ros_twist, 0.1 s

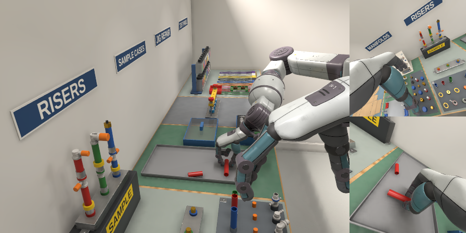R 612 -251 26, 4 0 -100, 98 -22 4, 5, tips 21 38 153, 24 73 155, 9 54 89. L 584 419 445, 0 0 -100, -100 0 0, 119, tips 22 14 152, 30 -130 154, 6 -130 154. Base. Camera 723 761 714, 9 -91 -41, -100 -7 -6

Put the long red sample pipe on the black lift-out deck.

right_twist: {linear: {x: -0.001, y: 0.000, z: 0.136}, angular: {x: 0.00, y: 0.00, z: 0.00}}
right_gripper: {position: 0.000}
right_thumb: {thumb_x: 0.000, thumb_y: 0.000, thumb_z: 0.000}
right_index: {index_x: 0.000, index_y: 0.000, index_z: 0.000}
right_middle: {middle_x: 0.000, middle_y: -0.002, middle_z: -0.011}
left_twist: {linear: {x: 0.000, y: 0.000, z: 0.000}, angular: {x: 0.00, y: 0.00, z: 0.00}}
left_gripper: {position: 0.119}
left_thumb: {thumb_x: 0.000, thumb_y: 0.000, thumb_z: 0.000}
left_index: {index_x: 0.000, index_y: 0.000, index_z: 0.000}
left_middle: {middle_x: 0.000, middle_y: 0.000, middle_z: 0.000}
cmd_vel: {linear: {x: 0.000, y: 0.000}, angular: {z: 0.00}}
